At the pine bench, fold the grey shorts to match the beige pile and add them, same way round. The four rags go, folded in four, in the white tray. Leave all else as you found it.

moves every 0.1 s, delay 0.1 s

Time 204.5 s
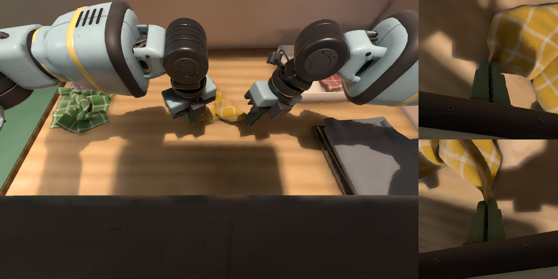C562 R522595311469595498591530528003e610544283 L482596316499600509587497548002e407543297 E500562

R497468502494499499500 L492476495493508490500
R498468502495499499500 L493474496493508490500
R498468501495500500500 L493473496493508490500
R498468500495500500500e493484504 L493471496493508489500
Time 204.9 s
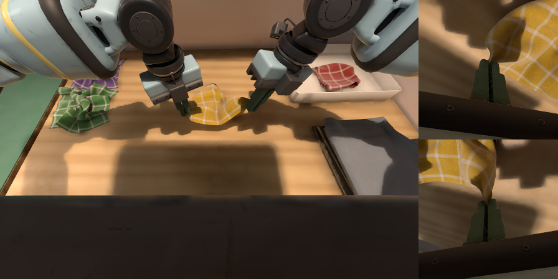C562 R521583312470595492591531527003e608539284 L479586314513599500591488539002e399542294 E500562

R499468500495499500500e492483504 L494470496493508489500e483495492
R499467499494499500500e492484504 L494469496493508490500
R500467498494499500500 L495467496494508491500
R500468498494498500500 L494465497494508494500
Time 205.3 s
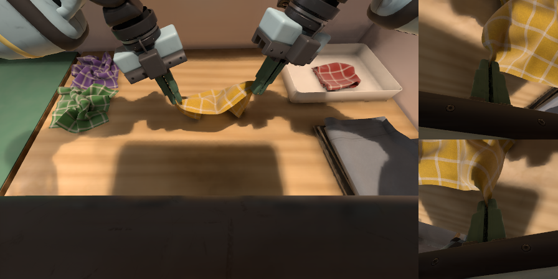C562 R520568312470594484591533524003e605532286 L476573312527595488593477530002e393540291 E500562

R500468498493498500500 L493463497493508497500
R500467498493498500500 L494462497493508498500
R500468497494499501500 L494461497494508498500
R500467497494499501500 L495461497495507498500
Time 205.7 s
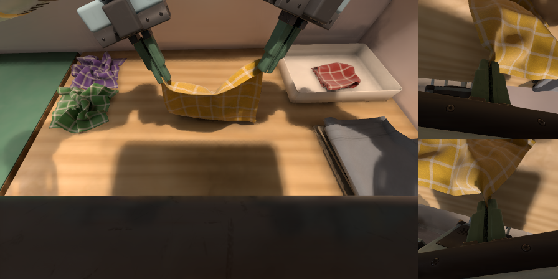C562 R520552311470592473590536523003e600526288 L473554311530592474595474520002e394534291 E500562

R500467497493498500500e490483501 L495461498495507498500e509480503
R500467496493498500500 L495462498494507498500e508473499
R500470496494499500500 L496464498495506498500e507474498
R500482498 L498477499497504499500e506483499
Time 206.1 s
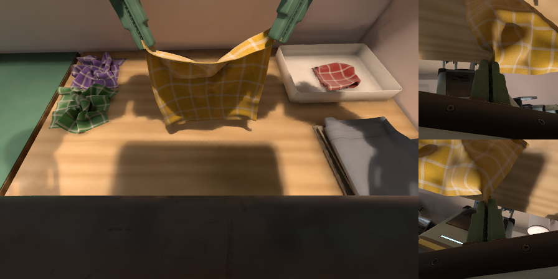C562 R521540310470589464590538521003e596520288 L471539310530589465595473513002e396527292 E500562

Le503494500
R500501500
R500501500
hold
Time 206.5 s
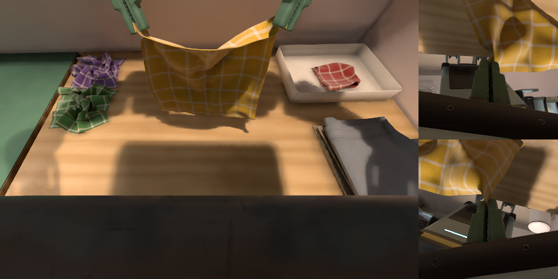C562 R520537309471588463590539521003e595518289 L470536310530588462595473511002e398523291 E500562

hold
hold
L500500500
hold
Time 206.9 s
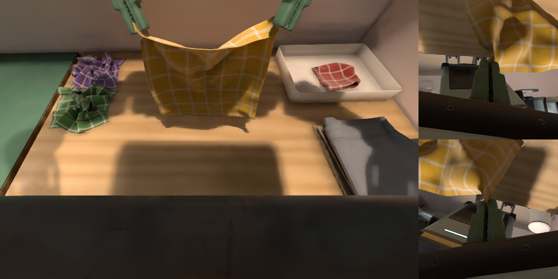C562 R521537309471588463590539521003e595518289 L471536310530588463595473511002e398523291 E500562

hold
hold
hold
hold
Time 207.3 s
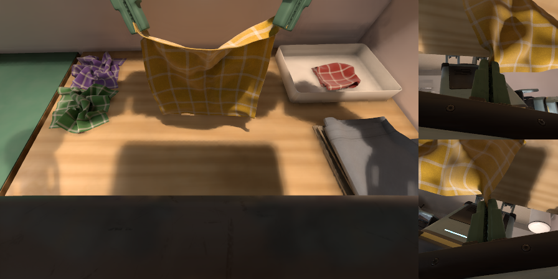C562 R521537309471588463590539521003e595518289 L471536310530588463595473511002e398523291 E500562

hold
hold
hold
hold
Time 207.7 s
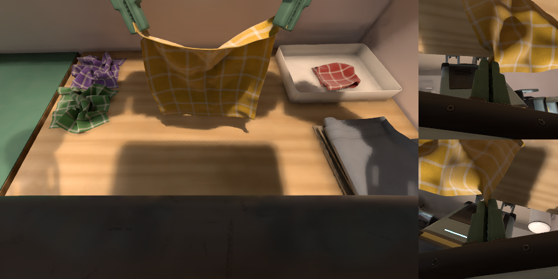C562 R521537309471588463590539521003e595518289 L471536310530588463595473511002e398523291 E500562

hold
hold
hold
hold
hold
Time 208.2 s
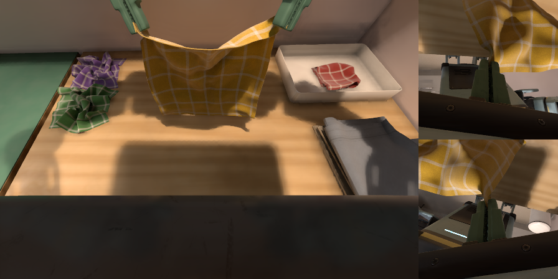C562 R521537309471588463590539521003e595518289 L470536310530588463595473511002e398523291 E500562

hold
hold
hold
R501508492499500500500 L499508492499500500500
R503516484498500500500 L498516483
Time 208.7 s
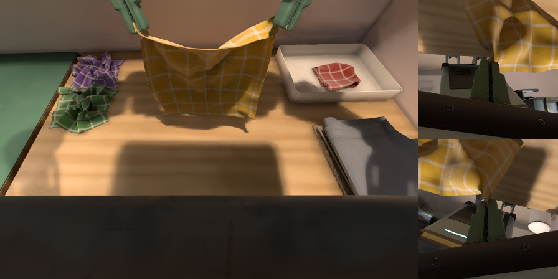C562 R521537309471588463590539521003e596519288 L471536309530588463595473512002e397524291 E500562

R504521482497500500500 L497521481498500500500
R503521484 L497522484497500500500
R502524490498500500500 L497524490
R501526497 L498525496
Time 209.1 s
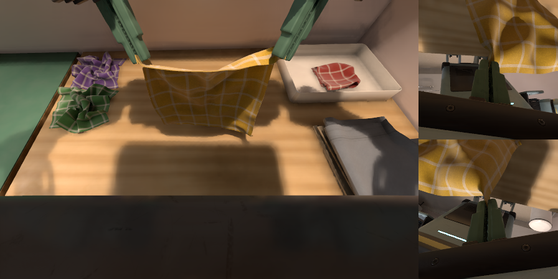C562 R522546302471587460590539520003e601525287 L469545302530587460595473512002e391530290 E500562

R500526505501500500500 L499526504501500500500
R500524511503500500500 L500525511503500500500
R500522516504500500500 L500523516504500500500
R500521519504500500500 L500521519504500500500
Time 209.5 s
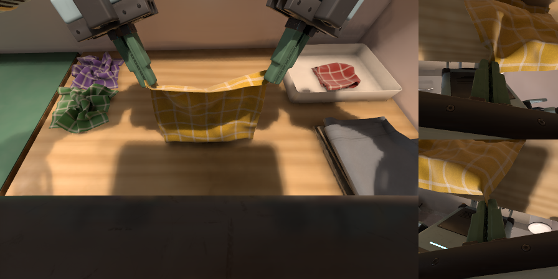C562 R522556303471587461590539520003e602529287 L469555304530587461596473512002e390534290 E500562

R500520521503500500500e496504503 L500519521503500500500
R500519522503500500500e496506503 L500518522503500500500
R500517523503500500500e493506505 L500518522503500500500e505504503
R500517523503500500500 L500518522503500500500
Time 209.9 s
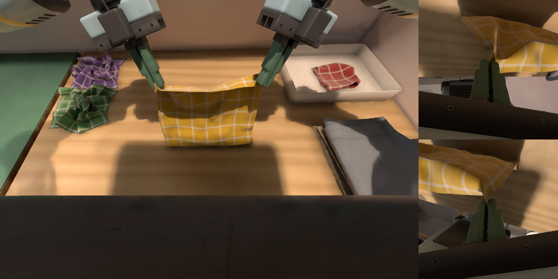C562 R522565313471589466590538522003e600533289 L469564313530589466596472511002e393538291 E500562

R500515523503501501500 L500516523504500500500
R500517523503501500500 L500517523504500500500
R500517523504500500500 L500516523504500500500
R499517523504500500500 L500517522504500500500
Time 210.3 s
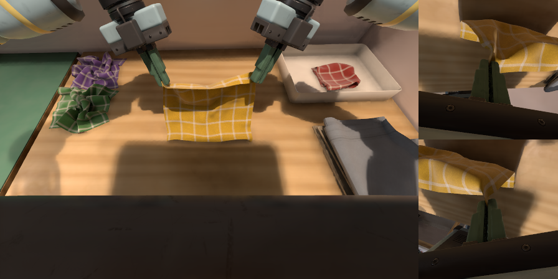C562 R522572322470590469590537523003e597535291 L469571322530591470595472510002e395540292 E500562

R499517523505500500500 L500518522504500500500
R500517523505500500500 L500517523505500500500
R500517523505500500500 L500517524506500500500
R500516523506500500500e491503505 L500517523506500500500
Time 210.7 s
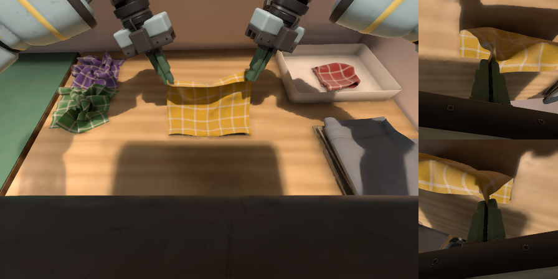C562 R522580333471592475590536526003e593539293 L469579333530592476596471508002e399544294 E500562

R500516524506501500500e493502503 L500516523506500500500
R500516524506501500500 L500515524505500500500
R499516524505500500500 L501515525505500500500
R500515525505500500500 L500515525506500500500
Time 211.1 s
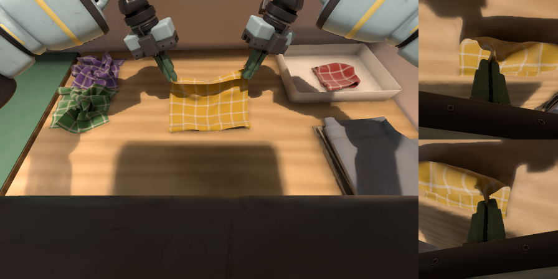C562 R522586342471594482590534529003e590540295 L469585342530594482595471506002e402545296 E500562

R500514526506500500500 L500515525506500500500e511502504
R500513524505500500500 L500513523505500500500e511499504
R500509514503500500500 L500508514e507500502
L500502505502500500500
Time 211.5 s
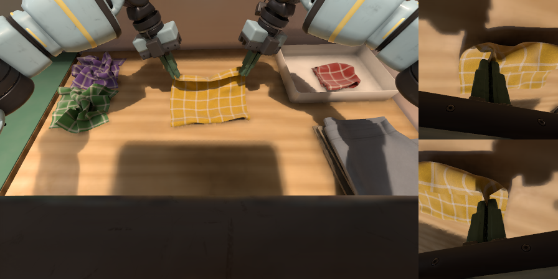C562 R522592353471595489590531531003e584543297 L469591353530595489596471503002e407546297 E500562

R500499500
hold
hold
R500494495503500500500 L501495493502499500500
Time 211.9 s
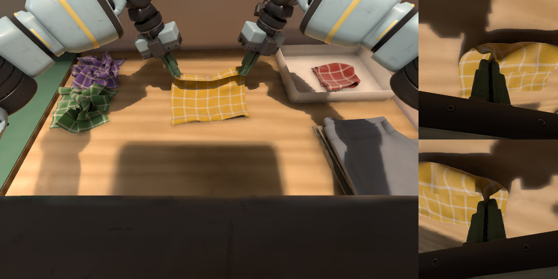C562 R522593354471595490590531532003e583543297 L469592354530595491596471503002e408547297 E500562

R501488489505499500500 L502489486504498500500
R501486484506497500500 L503487481505498500500
R501490482506497500500 L503490480506498500500
R502496482506498501500 L503495480506498500500
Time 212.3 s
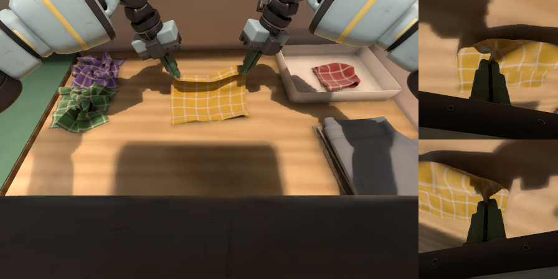C562 R522590350471596495589529535003e589542295 L470589349529595496596471503002e402546296 E500562

R502500482506498501500e521497490 L503499479505498500500
R502504482506498500500 L503503478505499500500
R502506482506499500500 L502505479505499500500
R502509482505499501500 L501508480505499500500
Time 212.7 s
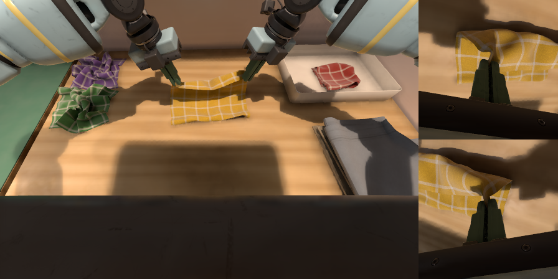C562 R523589342470595504588526541003e598541291 L471588340529595506596471504002e394546292 E500562

R503510483504498501500 L502509480505499500500
R502511484504498500500 L502510480505499500500
R501512484505499500500 L501511481504499500500e491503494
R501513485504499500500 L501514482503499500500e493503495
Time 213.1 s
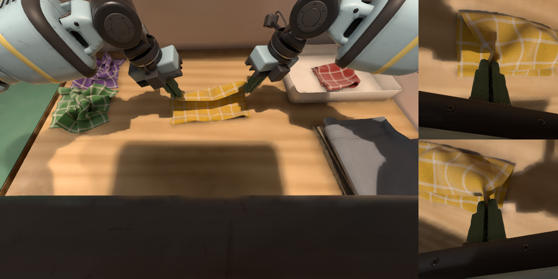C562 R524594334469595511586523545003e606544286 L472592330529595515596471503002e387548288 E500562

R502515486502499500500 L501515483503499500500e493505495
R502517488502499500500 L502517484502499500500
R501518490 L501518486502499500500
R501518491502499500500 L501519488502499500500
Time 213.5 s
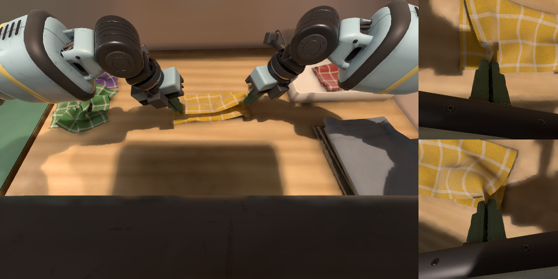C562 R524599328469594514586521547003e609546283 L473598324528594519596471503002e385550286 E500562

R500517492 L501519489502500500500
R500511495 L500511494
L500504498
hold
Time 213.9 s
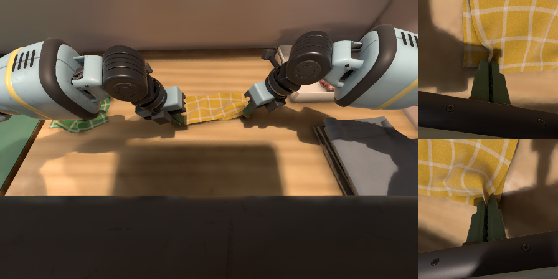C562 R524606325469594515585521548002e610549282 L473605320528594522596471503002e384554285 E500562

R500500500501500500500
hold
hold
R500500499500502493500e493490507 L500500500500499507500
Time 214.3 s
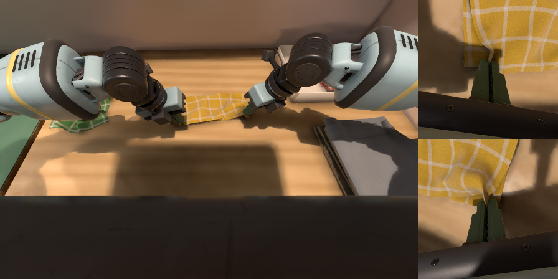C562 R524606325469594516585520548002e611549282 L473605320528594521596471503002e384554285 E500562

R500499497501504487500 L499499500499498514500
R500499497501505484500 L499498500499498517500
R500499497501505484509 L499498500499499516510
R500499498501503490500 L500499500499499510509
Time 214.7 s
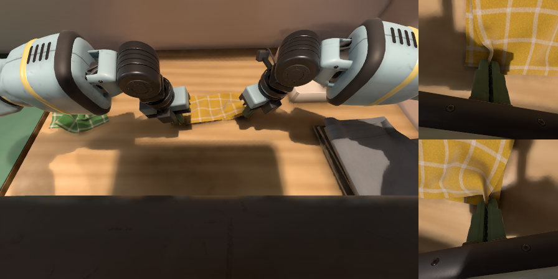C562 R525606324487597519590504543002e602544288 L473604320509597521599489506004e394550292 E500562

R500499499
hold
hold
hold
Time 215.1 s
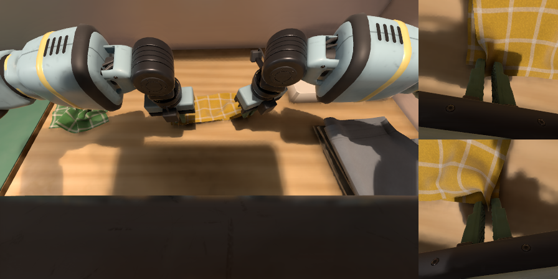C562 R525605324493598520591498542011e601544289 L473604320504598520600495507011e396549292 E500562

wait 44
R500500500500500500511 L500500500500500500511
R500499500
hold
L500499500
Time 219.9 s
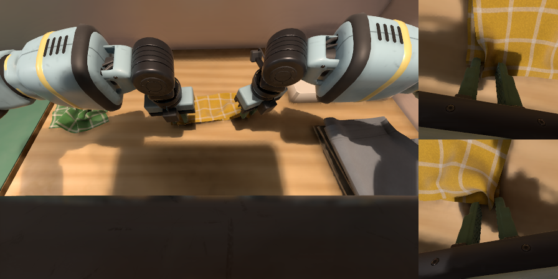C562 R525605324493598520591498541022e601543289 L473604320504598520600495507022e396549292 E500562

R500500500500500500511 L500499500500500500511
hold
R500498500 L500498500
R500489500 L499486500e498489500
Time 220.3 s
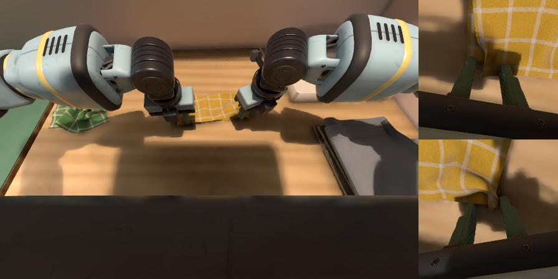C562 R525605324493598519591498541033e601543289 L473604320504598520600495507033e396549292 E500562

R500479500 L498474500e498482500
R500475499 L495469500
R500476499500500500505 L492470500500501501500
R498478500501503500500 L486473500
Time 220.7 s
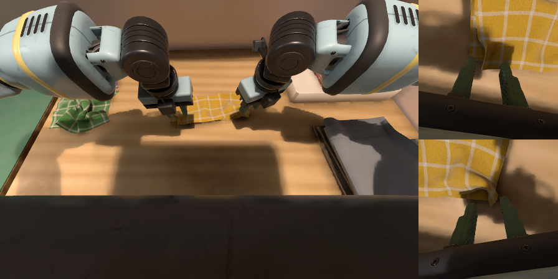C562 R525598324493598520591498541033e602540289 L472595320504598520600495506033e395544292 E500562

R495481501501507501506 L481475499500502502500
R489483502502508501500 L476480498
R484484502502508501505 L474483499500501501500
R480486502502508501500 L472486498499501501500
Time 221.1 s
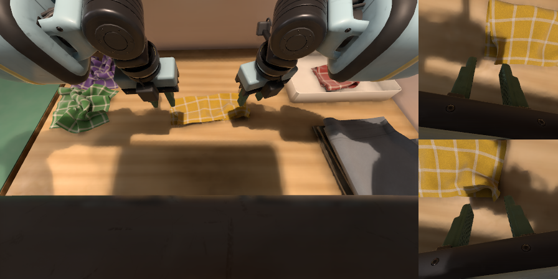C562 R522589324494597522594498534044e599536290 L464584319502598520600497504033e389539289 E500562

R478488503502508501504 L471488498500502501500
R478490503502507501500 L470491498500502501500e477495482
R477493502502506501504e478492508 L469493498e478494481
R476495502502506501500 L469494498500501501500
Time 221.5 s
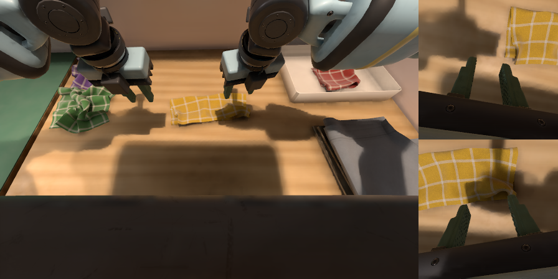C562 R512584325495596526598499522057e589532294 L450579318502598520600498502033e376536280 E500562

R476496503501505501503 L468495498
R476497503501505501500 L468497498499501501500
R477498503501505501500 L471499498499501501500
R485499502 L482500498
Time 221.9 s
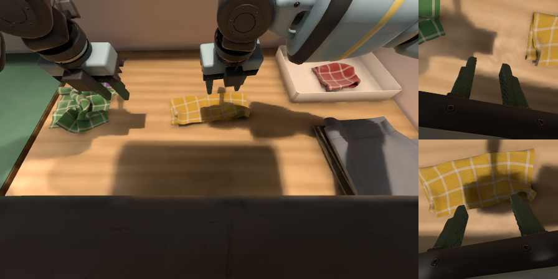C562 R502582327496596528599500514060e579531298 L436577317501598520600499500033e368536271 E500562

L493500499
R501500500
hold
R500502500
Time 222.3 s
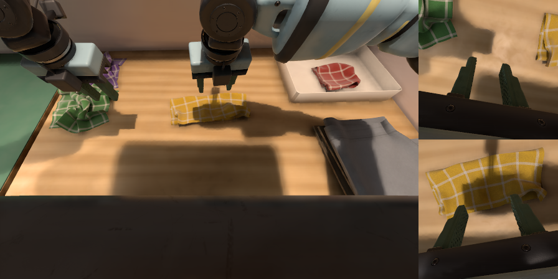C562 R499582327496596529599500512060e577531298 L433577317500598520600500500033e367537269 E500562

R497513504500501500500
R496524509
R495529511e492513503
R494530511501501500500e491514503
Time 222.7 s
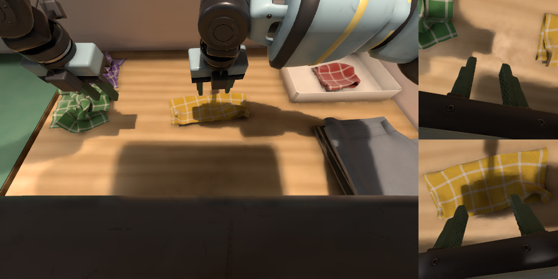C562 R498587329497596529599500511060e576534299 L433577317500598520600500500033e367537270 E500562

R494530511e493514502
R495529510500501500500
R497522507
R499518502
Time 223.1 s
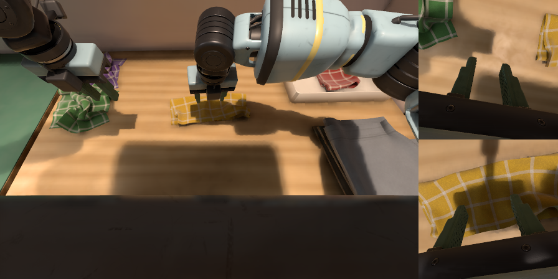C562 R496600333497596529599500510060e572540300 L433577317500598520600500500033e367537270 E500562

R500514500
R500514500
R500515500
R500514500
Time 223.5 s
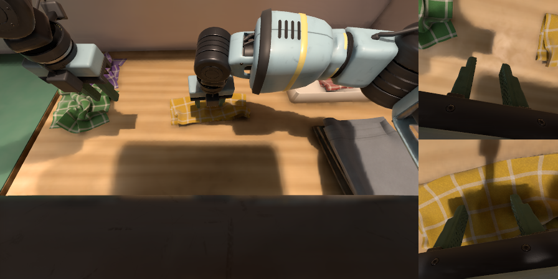C562 R496607334497596529599500510060e572545300 L433577317500598520600500500033e367537270 E500562

R500508500
hold
hold
R500504500499500501490
R500504500500500501490
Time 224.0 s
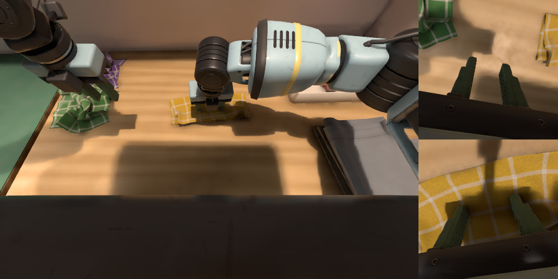C562 R496610334498595530599499510061e571546300 L433577317500598520600500500033e367537270 E500562

R500504499500500500490
hold
R500504499499500501493
hold
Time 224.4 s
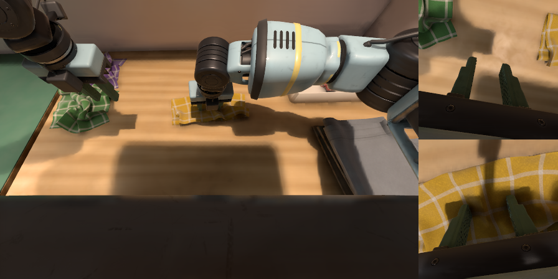C562 R496610334498595530599499510050e571546300 L433577317500598520600500500033e367537270 E500562

R500504500499500500490
hold
R499504499500500500504
hold
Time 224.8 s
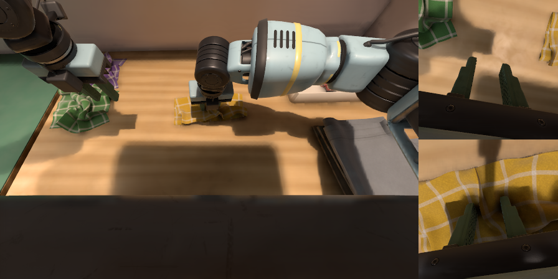C562 R496610334498595530599499510034e571546300 L433577317500598520600500500033e367537270 E500562

hold
hold
R501504500499500501490
R501504500499500501490
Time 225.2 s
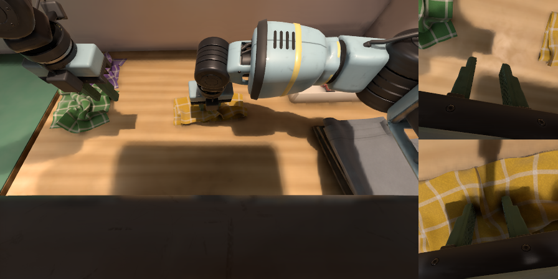C562 R496610334497595530599500510037e572547300 L433577317500598520600500500033e367537270 E500562

R501504500499500500490
hold
R499504499500500500492
hold
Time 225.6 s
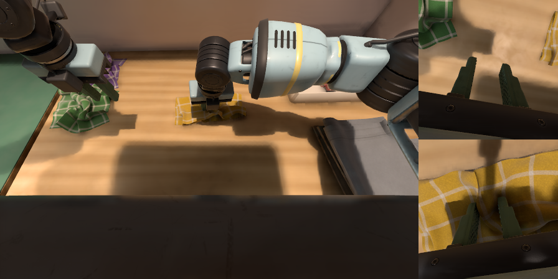C562 R496610334497595530599500510020e572547300 L433577317500598520600500500033e367537270 E500562

R500504499499500500503
hold
R500504500499500500490
R500504500500500500490
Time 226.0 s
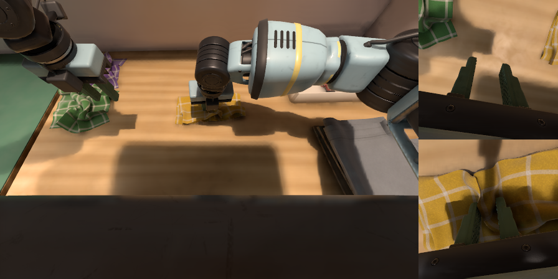C562 R496610334497596530599500510022e572547300 L433577317500598520600500500033e367537270 E500562

R500504500500500500490
R501504499
R501504499499500500494
hold
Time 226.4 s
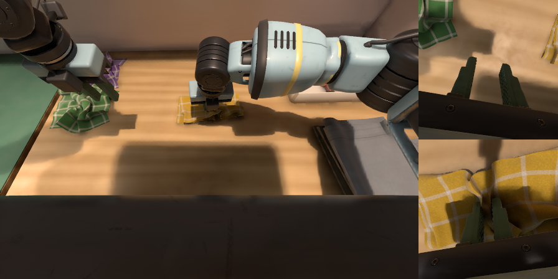C562 R496610334497595530599500510007e572547300 L433577317500598520600500500033e367537270 E500562

hold
hold
hold
hold
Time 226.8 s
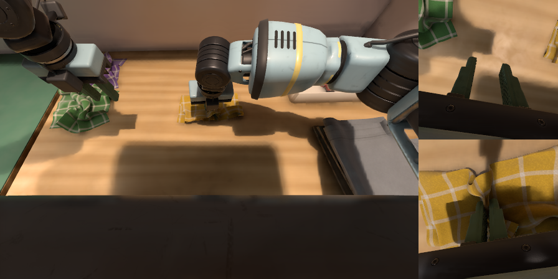C562 R496610334496595530599501510006e572547300 L433577317500598520600500500033e367537270 E500562

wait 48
R501502500
R501495500
R501486500e500489501
R500479500500500500495
R500478499
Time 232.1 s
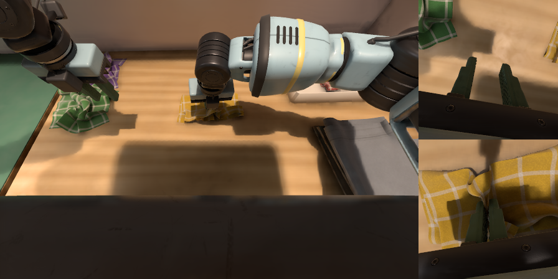C562 R496605334497596529599500510005e572543300 L433577317500598520600500500033e367537269 E500562

R500486500
hold
R500500500
hold
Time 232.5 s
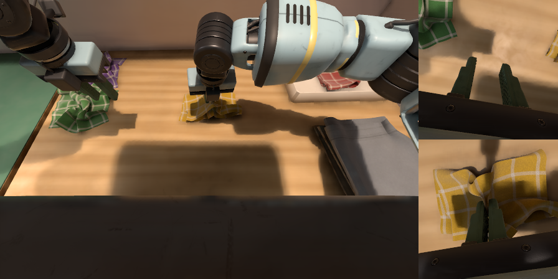C562 R496601334497596529599500510004e572541300 L433576317500598520600500500033e367536269 E500562

hold
hold
R500488500
R500475500
R500469500
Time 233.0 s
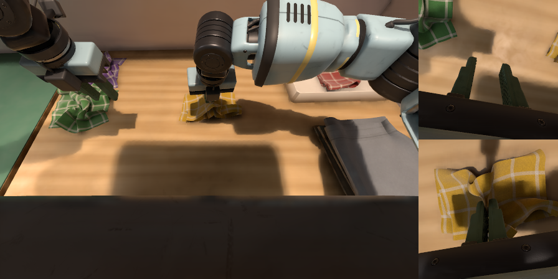C562 R496597334497596529600500510004e573538299 L433576317500598520600500500033e367536269 E500562

R500470499
R501470500e501481498
R501471500501501501500
R504471501502502502500
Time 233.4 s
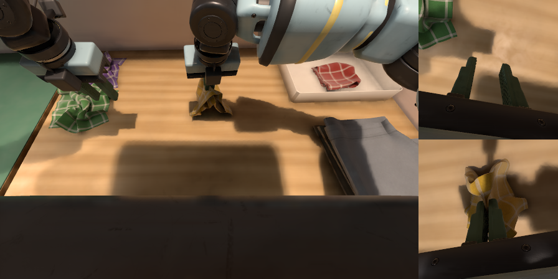C562 R496586334497596529600500510004e573533299 L433577317500598520600500500033e367537270 E500562

R507472502502503503500
R510472503502504503500
R511475503502503502500
R508484503502502501500
